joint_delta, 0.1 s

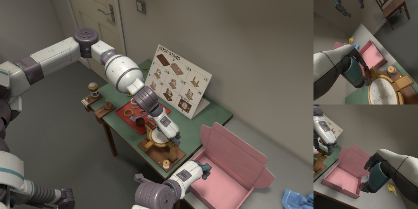R joints 69 78 -49 126 52 -48 34, 666 -324 324, 34 3 -94, 88 34 33, 56, tips 21 20 153, 30 96 155, 6 96 154. L joints 104 34 -96 107 61 -46 11, 702 -53 199, 26 8 -96, -38 92 -2, 30, tips 21 -23 153, 22 -90 155, 9 -56 79. Torso joints 508. Base. Camera 430 -628 1164, 22 62 -75, 93 -36 -3

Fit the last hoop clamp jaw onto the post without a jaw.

R500500500500500500500499t500500500i500500500m500499500 L496499499498495502500485t501489498i501510498m500500500 B500500500
